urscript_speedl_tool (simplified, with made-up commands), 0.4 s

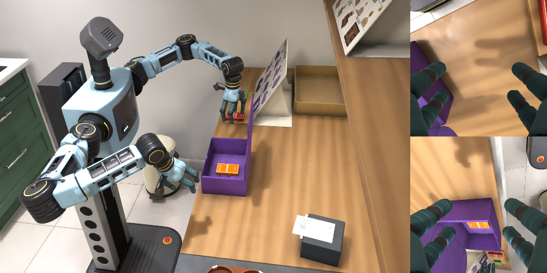R -113 811 898, 31 89 33, -89 16 42, 56, tips 18 -36 131, 19 36 131, -19 37 131, -19 -36 131. L 69 854 1361, 0 100 -1, 56 1 83, 71, tips 19 44 131, 19 -43 131, -19 -43 131, -19 43 131. Base. Camera 1838, -3 58 82, 100 6 0

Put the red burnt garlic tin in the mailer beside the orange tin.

right: speedl(in_tool([0.000, 0.000, 0.000, 0.00, 0.00, 0.00]), a=5)
right: rq_move(126)
right: set_thumb([0.000, 0.000, 0.000])
right: set_index([0.000, 0.000, 0.000])
right: set_middle([0.000, 0.000, 0.000])
right: set_ring([0.000, 0.000, 0.000])
left: speedl(in_tool([0.046, 0.075, 0.014, -0.01, 0.01, 0.69]), a=5)
left: rq_move(92)
left: set_thumb([0.000, 0.000, 0.000])
left: set_index([0.000, 0.000, 0.000])
left: set_middle([0.000, 0.000, 0.000])
left: set_ring([0.000, 0.000, 0.000])
set_base([0.000, 0.000, 0.000])
